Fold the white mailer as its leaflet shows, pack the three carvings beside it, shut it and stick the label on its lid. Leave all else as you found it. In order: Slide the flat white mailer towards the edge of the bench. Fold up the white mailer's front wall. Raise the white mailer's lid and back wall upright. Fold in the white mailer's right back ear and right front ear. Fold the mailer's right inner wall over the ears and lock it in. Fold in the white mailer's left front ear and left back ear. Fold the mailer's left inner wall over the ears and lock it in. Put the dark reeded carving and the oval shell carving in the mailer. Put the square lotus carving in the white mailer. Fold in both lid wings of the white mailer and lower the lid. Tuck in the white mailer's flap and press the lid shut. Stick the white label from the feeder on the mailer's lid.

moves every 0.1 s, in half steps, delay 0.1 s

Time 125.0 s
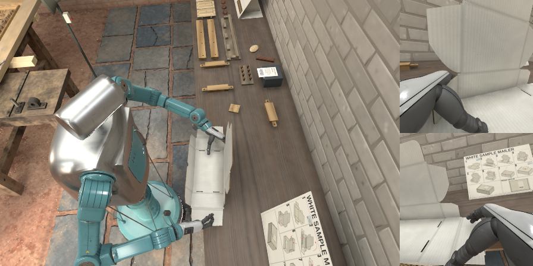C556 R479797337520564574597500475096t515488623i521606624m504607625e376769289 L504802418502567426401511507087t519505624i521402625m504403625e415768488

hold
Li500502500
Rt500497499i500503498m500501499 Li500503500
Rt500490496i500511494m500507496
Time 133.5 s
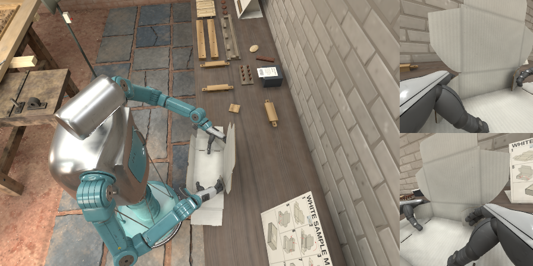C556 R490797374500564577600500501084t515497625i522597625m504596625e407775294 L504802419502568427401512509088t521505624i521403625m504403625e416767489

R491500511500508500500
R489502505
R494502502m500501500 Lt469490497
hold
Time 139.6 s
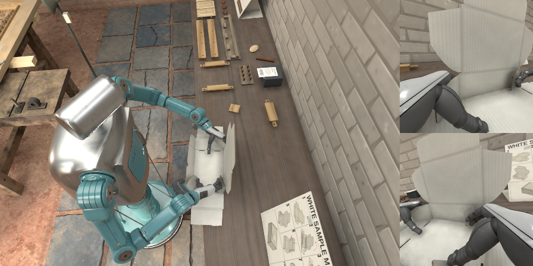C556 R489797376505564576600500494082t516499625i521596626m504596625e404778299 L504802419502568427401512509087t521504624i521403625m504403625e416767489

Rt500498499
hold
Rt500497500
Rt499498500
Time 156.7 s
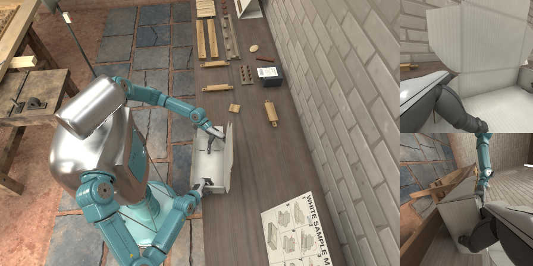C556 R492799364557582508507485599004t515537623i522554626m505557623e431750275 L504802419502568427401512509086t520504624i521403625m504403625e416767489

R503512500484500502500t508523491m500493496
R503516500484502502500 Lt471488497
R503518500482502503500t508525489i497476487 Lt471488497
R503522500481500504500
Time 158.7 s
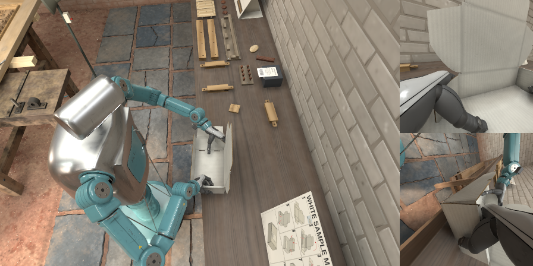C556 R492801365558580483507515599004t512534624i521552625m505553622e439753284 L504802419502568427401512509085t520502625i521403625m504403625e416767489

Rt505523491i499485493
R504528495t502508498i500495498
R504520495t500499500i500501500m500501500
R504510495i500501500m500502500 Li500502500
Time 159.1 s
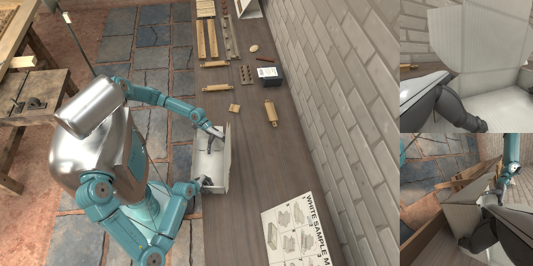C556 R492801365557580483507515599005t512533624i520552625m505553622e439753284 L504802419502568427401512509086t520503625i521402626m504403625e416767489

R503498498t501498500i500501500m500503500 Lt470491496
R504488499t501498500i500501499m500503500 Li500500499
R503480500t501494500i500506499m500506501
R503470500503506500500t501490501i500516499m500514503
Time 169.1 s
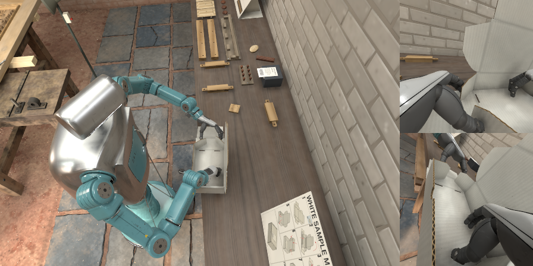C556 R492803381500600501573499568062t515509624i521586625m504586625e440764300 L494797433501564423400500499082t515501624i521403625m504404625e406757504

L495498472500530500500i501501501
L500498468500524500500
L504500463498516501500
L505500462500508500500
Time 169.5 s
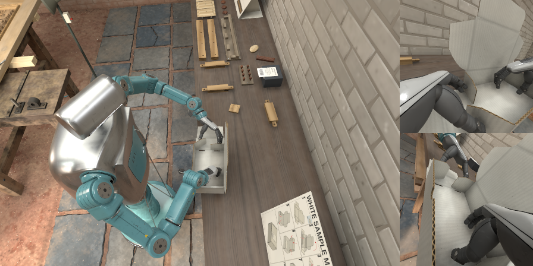C556 R492803381500600501573499568062t515509624i521586625m504586625e440764300 L492797429484564425402500521085t515503625i520404625m504404625e412757502

L504500461500500500500t501497500i501502500m500501500
L504502461500494500500t500494501i500504500m500503500
L501502460498490501500t500492501
L502502462500484500500t501491501i500503500
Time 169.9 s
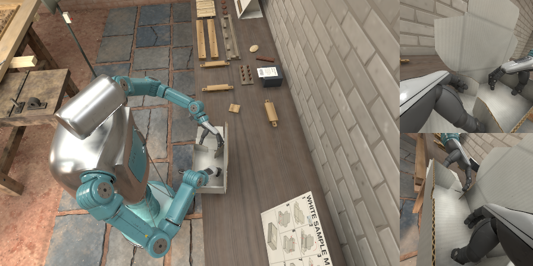C556 R492803381500600501573499568062t515509624i521586625m504586625e440764300 L493797422483564425403500523081t514502625i521407626m504405625e415759499

L502502462500478500500
L500500461500478500500t501499500i500499500m500498500
L497500468498478501500t501503499
L494500477498482501500t501505499i500497500m500497500e480522482
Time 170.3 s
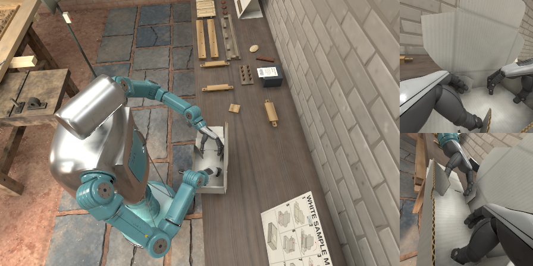C556 R492803381500600501573499568062t515509624i521586625m504586625e440764300 L493797414492564424401500510070t514494626i521409626m504408625e414763495

L489500491t501505499e482510495
L489500498t501504500i500498500e488502501
Lt500504500i500498500e494500502
Lm500499500
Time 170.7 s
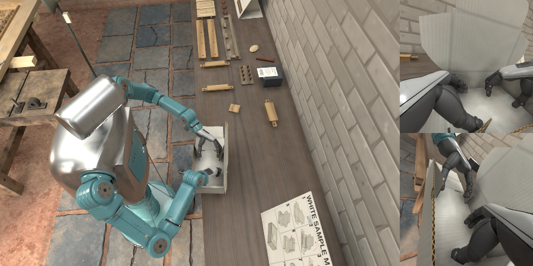C556 R492803381500600501573499568062t515509624i521586625m504586625e440764300 L491797411498564423400499502077t515498625i521406626m504406625e410766493

L502500499
hold
L502500510t500502500i500499500m500498500
L506500533500504500500t500506499i500495499m500494500
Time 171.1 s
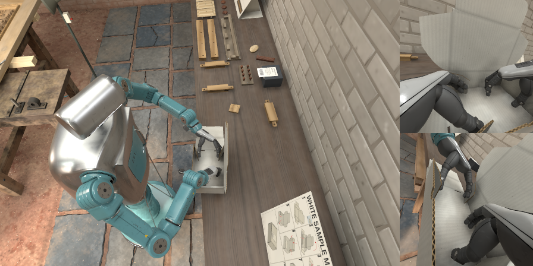C556 R492803381500600501573499568062t515509624i521586625m504586625e440764300 L491797411498564423400499502080t515500625i521405626m504405625e410766493

L507502559t500510499i500492499m500490500
L508502577t500511498m500491500
L506504589500504500500t500509498i500493499
L506502596500506500500t501506498i500494498
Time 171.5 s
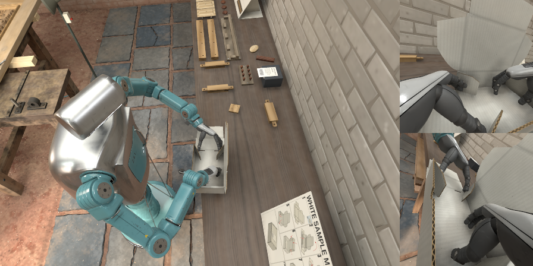C556 R492803381500600501573499568062t515509624i521587625m504586625e440764300 L492797422497564423400500504096t515508624i521398625m504396626e410759501

L506500581500506500500t501502499i500497499
L503500542i500499500
hold
Li500501501
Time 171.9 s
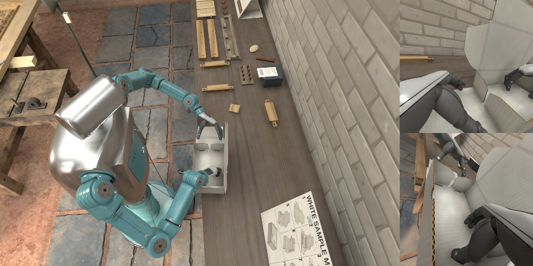C556 R492803381500600501573499568062t515509624i521587625m504586625e440764300 L492797438494564423400500507096t516513623i521393624m504394625e408751508

hold
hold
Lt500499501
L503500498
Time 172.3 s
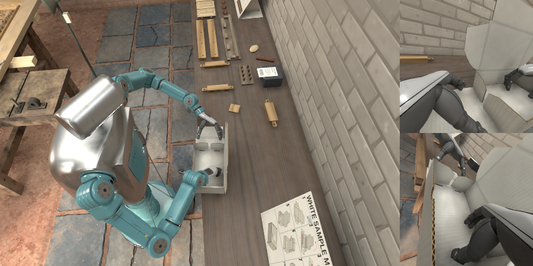C556 R492803381500600501573499568062t515509624i521587625m504586625e440764300 L492797438494564423400500508096t516513622i521394624m504394625e408752508

hold
hold
hold
L485502530496504501500
L469502563491506501500
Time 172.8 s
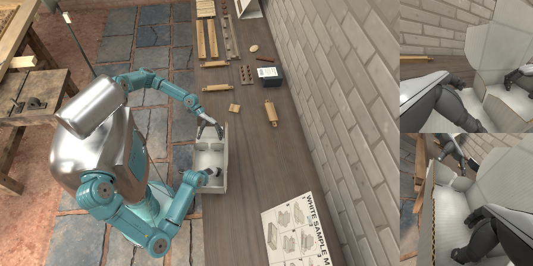C556 R492803381500600501573499568062t515509624i521587625m504586625e440764300 L493797437494564423400500508096t516512623i521394624m504394625e409752508

L458500583487508502500
L453498587484508502500
L449502584481506501500
L442506577480506502500
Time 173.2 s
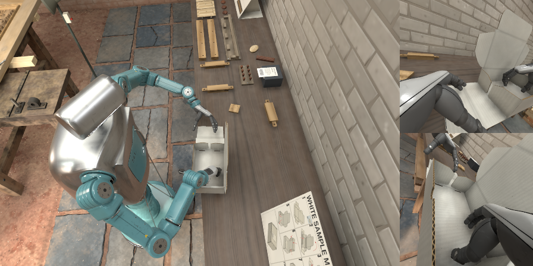C556 R492803381500600501573499568062t515509624i521587625m504586625e440764300 L484797453490557419401500512096t516512623i521394624m504394625e399750511

L428514561475502503500
L416522547471498503500
L408528540466498504500
L413530537465498505500e446540462
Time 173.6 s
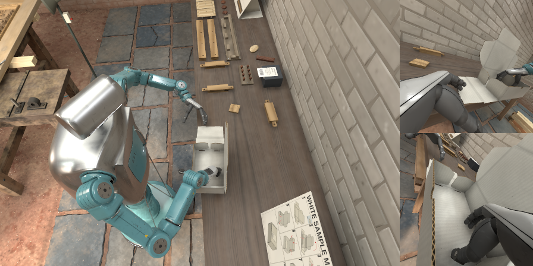C556 R492803381500600501573499568062t515509624i521587625m504586625e440764300 L469799466488542410401501513096t516512623i521394624m504394625e387751511

L433544523465494505500e468560444
L455560502466492504500e495564440
L479562478471490503500e512562440
L494552460475490503500e511558436
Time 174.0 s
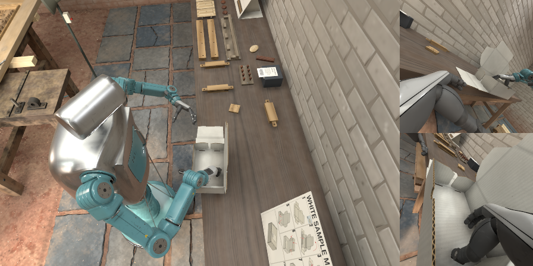C556 R492803381500600501573499568062t515509624i521587625m504586625e440764300 L454806471492518402400501508096t516512623i521394624m504394625e380761501

L504530443482490503500
L512508433491492501500
L524484447498494501500
L534466469
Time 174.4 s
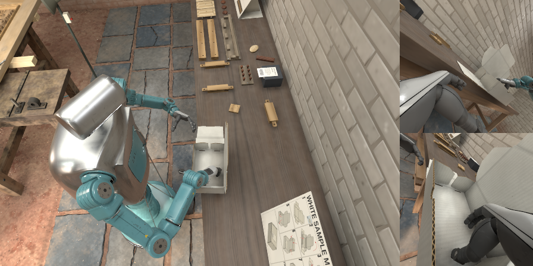C556 R492803381500600501573499568063t515509624i521587625m504586625e440764300 L455813461499504400400500501096t516512623i521394624m504394625e379770490

L541454486503500500500
L548446491504500499500m501497499
L558434489506500501500m503491498
L566424486508502504500m504483496
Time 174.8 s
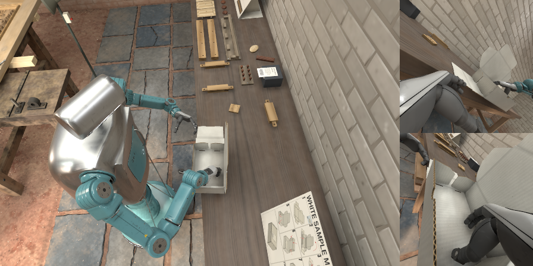C556 R492803381501600500573499568062t514509624i521587625m504586625e440764300 L459806456501506400400497499096t516512623i521394624m500407628e376769491

L571416479511506505500m506476495e530464553
R508504497 L484532499500504503500t499493501i500507501m506488495e496506491 B500500500
R505504497 Lm502505499
Lm500509501
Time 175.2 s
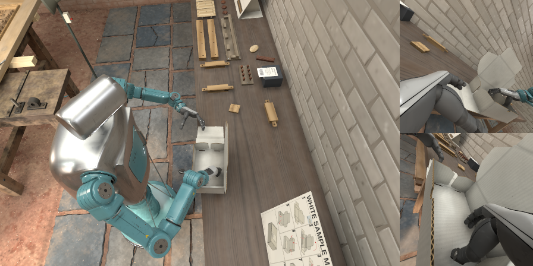C556 R493803381500600501573500568063t515508624i521587625m505585625e440764300 L466798454502509400400491497096t516510624i521396624m504392624e376765496

Lm497510501
Lm497508501
L496502501501502502500t500504500i500497500m497503501
L497488500504502502500t500507499i500494500m496497502
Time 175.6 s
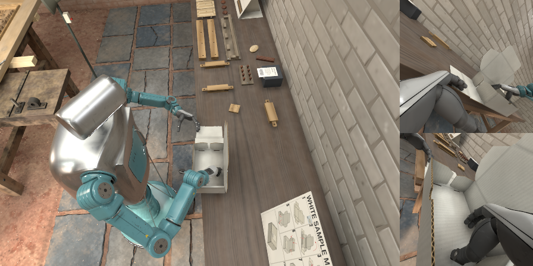C556 R493803381500600501573499568064t515507624i521587625m504586625e440764300 L462802455503507400400493497090t515505624i521401625m507399624e374767493

L504476502508502501500i500494499m496495501
L521474505519504496500m497495500
L537480508530508494500m500497500
L547484508534510493500t501501500m501498500
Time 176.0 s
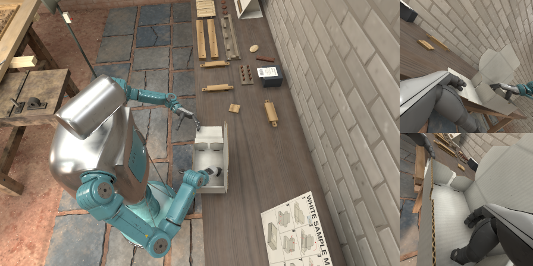C556 R492803381500600501573499568064t515507624i521587625m504587625e440764300 L463798455501514401400494498096t515511623i521395624m503395626e374764496

L555484505537508494500
L570486495537506494500m501500499
L587490485537504496500
L600490479536502499500
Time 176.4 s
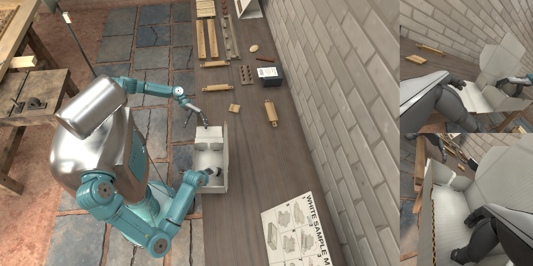C556 R492803381500600501573499568064t515507624i521587625m504587625e440764300 L475796456496539408400499503096t515512623i521394624m504394626e384759504

L602492478536500499500e598476514
L587502481530498498500e583486500
L562516488522498499500e560500487
L531530493e532512483
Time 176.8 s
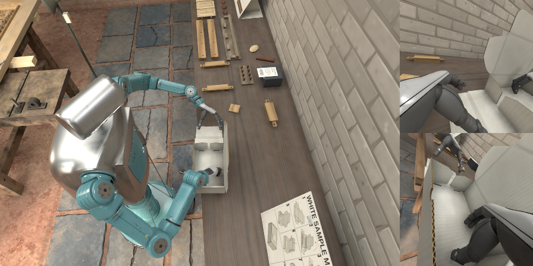C556 R492803381500600501573499568064t515507624i521587625m504587625e440764300 L495795452496561421400499504096t516512623i521394624m504394625e404755506

L510536498
L500530500502500499500
L494520499
L493510500
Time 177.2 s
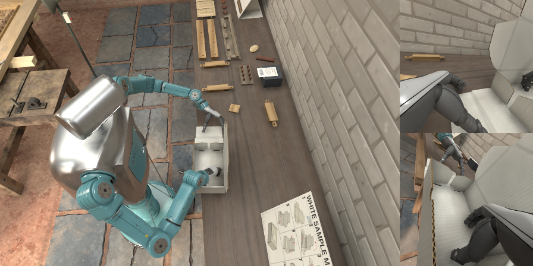C556 R492803381500600501573499568064t515507624i521587625m504587625e440764300 L499802451496564423400499504096t516512623i521394624m504394625e408758503

L490508500
L490506500m498502501
R499504498500500500500 L488504501m497503501
R499504498500498500500 L486504500500498503500m497504502
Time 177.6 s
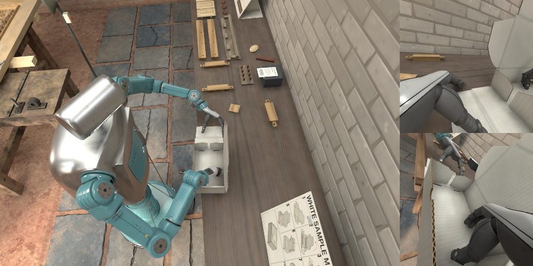C556 R492803381500600501573499568064t515507624i521587625m504587625e440764300 L498802451497565424400500504096t516512623i521394624m506391624e406758503

R497504500498496501500 L483504500500496503500m496505502
R497506500498496501500 L480506499500494503500
R497506500500494500500 L478506501500494503500m496506501
R496506498500494500500 L478506501501494504500m496507501
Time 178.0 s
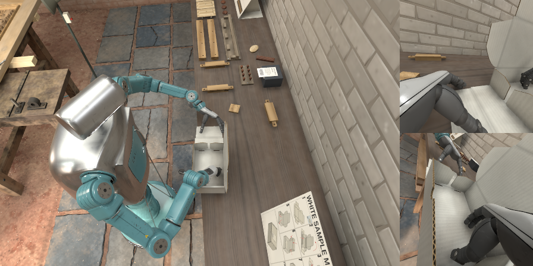C556 R492803381501600501572499570064t515508624i521587625m504587625e440764300 L495802451500564423400501501096t516512623i521394624m505390625e403757505

R496506498498494501500 L478506501501494504500m496508501
R497506500498494501500 L478508501501494504500
R497506500500494500500 L477508499m497508501
R496506498500494500500 L477506499498496504500
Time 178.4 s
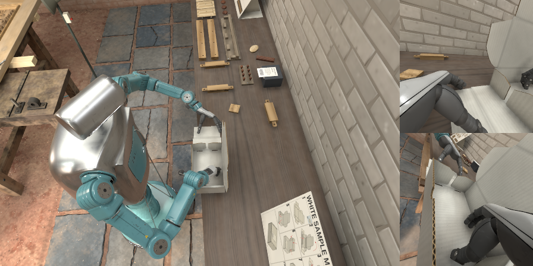C556 R492803381501600501569499573064t515507624i521587625m504587625e441763299 L492802452503565424400501496096t515512623i521394624m505392625e399755507

R496506498498494501500 L480506499498496504500m497508501
L487506499501498504500m497508501
Lm497507501
hold
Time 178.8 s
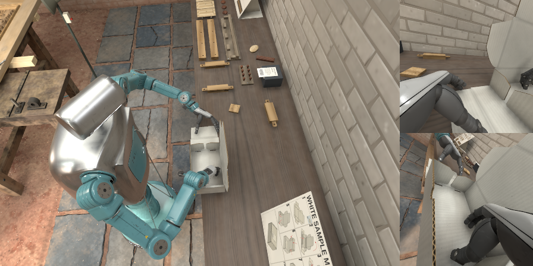C556 R491803381501600500566499575064t515507624i521587625m504587625e441763299 L489802451506564424400501494096t515512623i521394624m504394625e396754509

hold
R500508500 L497500500m497506501
R500510500 L498492501
R500512497500500500500 L501486502
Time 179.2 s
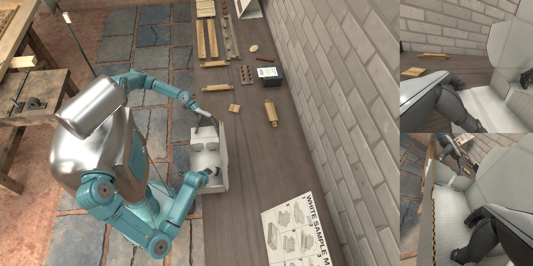C556 R491803381501600500566499575065t515507624i521587625m504586625e441763299 L489801451505565424400501494096t515512623i521394624m503396626e396754509

R500516497 L500484503m499503500
R500518497 L475488513494504502500m500499500
R500520497 L442492526487508502500
L421494534483512500500m502496500
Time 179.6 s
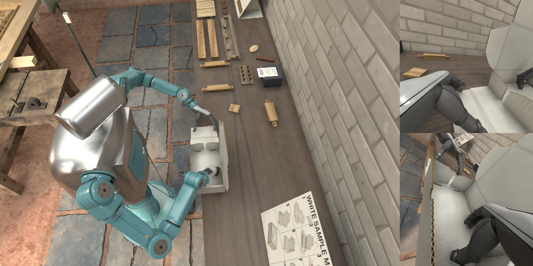C556 R491803381501600501566499575065t515506624i521587625m504585625e441763299 L485799453502563422400499496096t515512623i521394624m501398626e395751511

L415496535480514499500m503496499
L419506537474510501500
L424516538468504500500
L429522538466498500500m500499500
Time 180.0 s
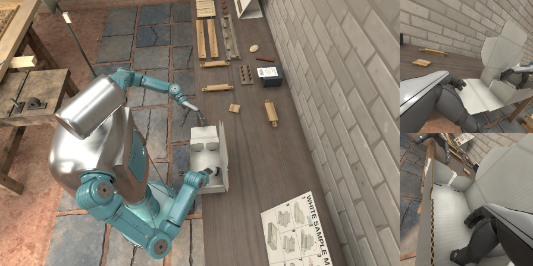C556 R491803381501600501566499575065t515505624i521587625m504585625e441763299 L467798461497549413400499503096t515512623i521394624m504394625e380751510

L434528534464496501500
R499520496 L445540526462494502500
L459550514464492501500
L477560494466490500500
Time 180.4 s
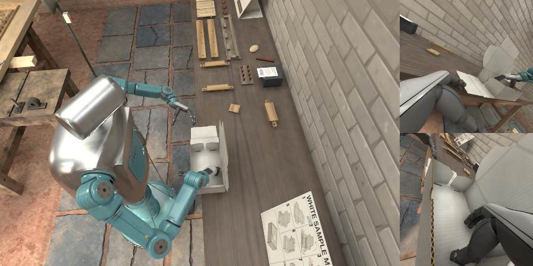C556 R491803381501600501566499575065t515505624i521586625m504585625e441763299 L454804467500525403400499499096t515512623i521394624m504394625e370759501

L490562475470490499500
L503542452480490499500
L512518438488490501500e492522464
L513490442496492501500
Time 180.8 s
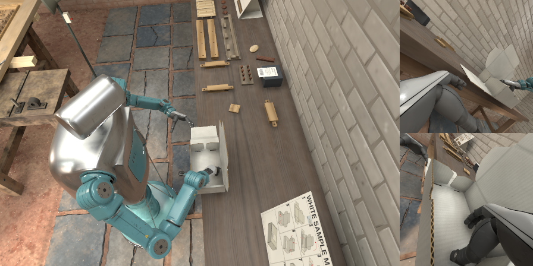C556 R492803381501600501566499575065t515505624i521586625m504585625e441763299 L453813460508506401400500492096t515512623i521394624m504394625e372769489

L511470456
L507452475503498500500
L506440488504500502500
L515434490506500508500
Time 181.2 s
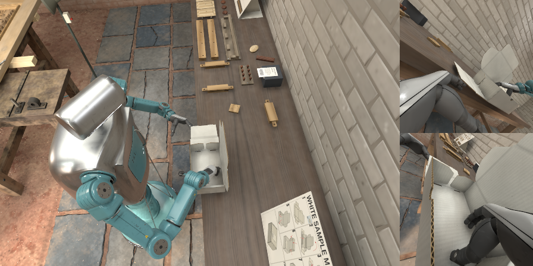C556 R491803381501600501566499575065t515505624i521586625m504585625e441763299 L454806452511506401401499489096t515512623i521394624m504394625e367769487

L526432484506500513500
L532434480507500517500e504452558
L534442476508498514500i501499500e513454557
L529462475507490500500
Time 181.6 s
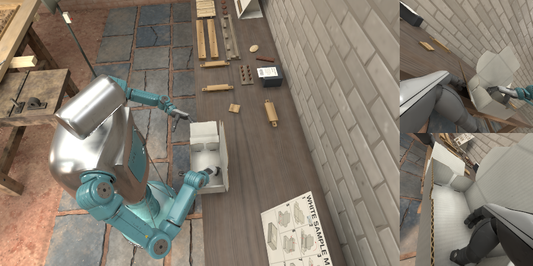C556 R492803381501600501566499575065t515505624i521586625m504585625e441763299 L459792449510512401401490489096t515512623i521395624m504394625e364760496

L522482475505484482500
L517494476505482472500
L516498477507482468500
L514502475507480468500
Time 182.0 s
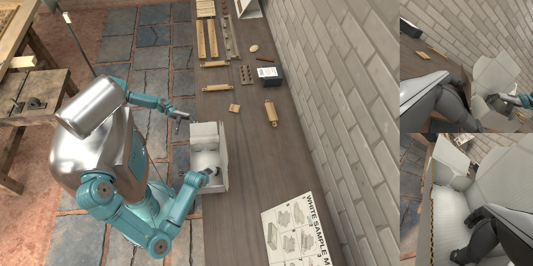C556 R492803381501600501566499575065t515505624i521586625m504585625e441763299 L464788444523514404403503478096t516512623i521394624m504394625e362762493

L516502474504480468500i501499499
L515502472505480469500
L515500472505482469500i501499499
L519498467504484468500i501497499
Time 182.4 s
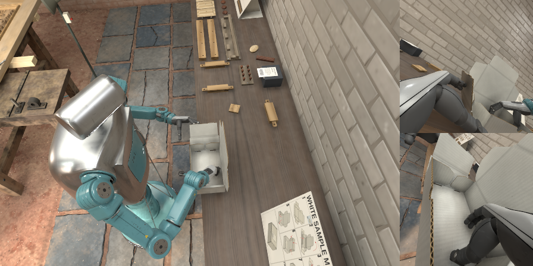C556 R492803381501600501566499575065t515505624i521587625m504585625e441763299 L467788439540511409410526464096t516512623i521397625m504394625e359772473

L526496460503490469500i501495498
L532492451502498472500e538526446
L535488449504506478500i501495498e545520473
L529490455507514485500e542514500
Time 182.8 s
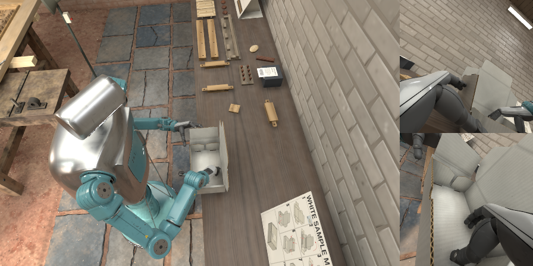C556 R492803381501600501566499575065t515505624i521587625m504585625e441763299 L472787430546503411420545460096t516512623i522396625m504394625e364778456

L522492465508516494500
L512498482506512498500
Li500496498
hold
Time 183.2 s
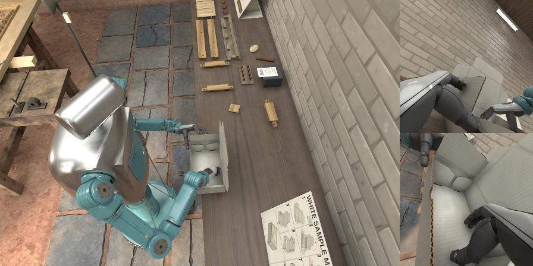C556 R492803381501600501566499575065t515505624i521586625m504585625e441763299 L476785424538505408420551469096t516512623i522395624m504394625e371780457

hold
L505498494509508499500
L508494487519516496500i500496498e520498549
L508492484525522494500e529494565
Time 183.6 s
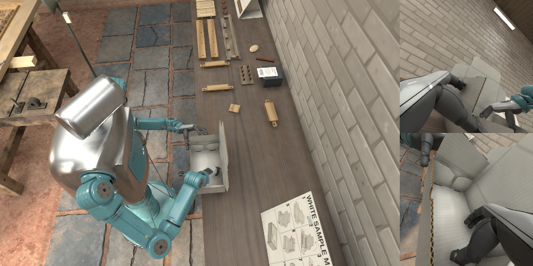C556 R492803381501600501566499575065t515505624i521587625m504585625e441763299 L476785423535508407419553474096t516512623i522395624m504394625e372780459

L507492483525524494500i500496498e533492565
L506494481528524498500i500497499
L506498481528522502500i500499500
L506500481529518509500m501502501
